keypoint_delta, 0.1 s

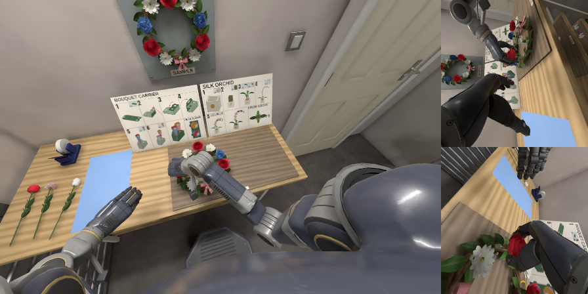R -175 622 292, 0 93 37, -100 0 0, 27, tips 15 25 124, 24 68 125, 6 66 125, -10 41 63, -21 39 57. L -356 574 135, -40 73 56, -75 9 -66, 96, tips 15 12 123, 21 -106 124, 4 -106 125, -13 -107 122, -28 -104 102. Base. Head -15 55. Camera 708, 0 82 57, 100 0 0

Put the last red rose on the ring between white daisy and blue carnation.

R498506499493500501502500501t500502500i500498500r500500501l500500500 L500500500500500500501500500 B500500500
